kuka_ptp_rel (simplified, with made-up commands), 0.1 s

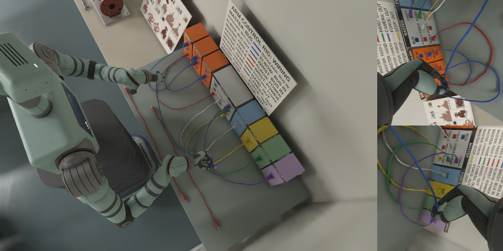R joints -3 28 -2 124 21 -72 -11, 438 -368 966, 42 -65 -64, 84 54 0, 5, tips 13 27 104, 13 51 105, 6 37 53. L joints 23 18 -39 118 27 -120 32, 434 144 966, 28 63 -72, -83 54 16, 5, tips 12 -27 104, 13 -51 105, 5 -38 53. Torso joints 346. Base. Camera 260 -483 2058, 16 28 -95, 88 -48 1

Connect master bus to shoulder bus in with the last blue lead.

R: PTP_REL {A1 2.75, A2 -0.03, A3 -1.99, A4 -1.28, A5 1.16, A6 -0.44, A7 -1.05}
R: GRIP(0.0)
L: PTP_REL {A1 2.07, A2 1.27, A3 1.83, A4 -1.77, A5 4.66, A6 2.13, A7 -3.90}
L: GRIP(0.0)
